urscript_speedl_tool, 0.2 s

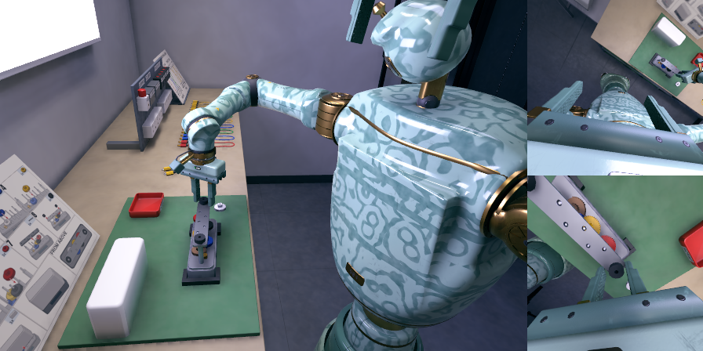R -143 496 759, -1 100 0, -92 -1 39, 35. L 142 36 383, -15 99 -8, -44 0 90, 110. Base. Camera 631, 2 48 88, 100 -4 0

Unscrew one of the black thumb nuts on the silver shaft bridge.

speedl(in_tool([0.000, 0.001, 0.002, 0.00, 0.00, 0.03]), a=5) # right
rq_move(217) # right
speedl(in_tool([0.000, 0.000, 0.000, 0.00, 0.00, 0.00]), a=5) # left
rq_move(0) # left
set_base([0.000, 0.000, 0.00])
